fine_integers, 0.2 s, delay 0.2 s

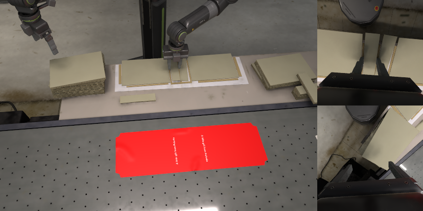R 590 57 230, 0 0 -100, 0 100 0, 110. L 201 409 21, 0 0 -100, -71 70 0, 37. Camera 866 872 919, -42 -35 -84, -64 77 0
58992,5685,23045,-12,-31408,24,11000,20068,40926,2074,12113,-28981,72,3705

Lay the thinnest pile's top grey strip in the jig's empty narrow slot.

58980,5706,23041,-10,-31415,8,11000,20079,40948,1695,12101,-28994,60,3165
